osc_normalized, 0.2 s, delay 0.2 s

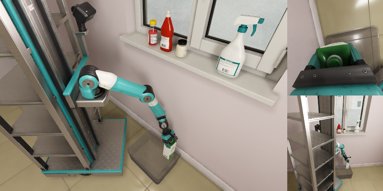R 722 -144 324, 34 -36 -87, -72 -69 1, 66. Camera 540 -821 1452, -2 74 -67, 100 0 -3

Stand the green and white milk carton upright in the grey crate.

[0.001, 0.000, -0.118, 0.000, 0.000, 0.000, -0.37]
